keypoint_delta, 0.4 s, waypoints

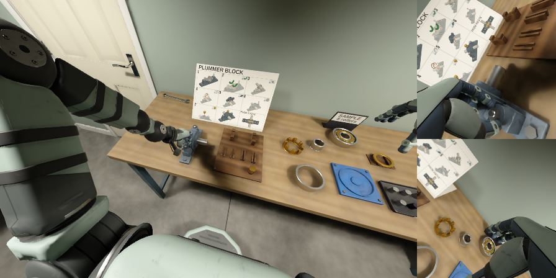R 442 253 220, 0 100 0, 25 0 97, 81, tips 13 -10 103, 18 89 104, 3 90 105, -11 90 102. L -105 512 365, 0 100 -1, -58 -1 -82, 8, tips 9 -24 103, 17 -53 105, 5 -37 55, -8 -35 49. Base. Head 14 52. Camera 597, 0 79 62, 100 0 0

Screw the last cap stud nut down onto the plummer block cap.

R502501501499500500499500500 L500501500519500500481500501t504493499i496503499m500500507r500501507 B500500500
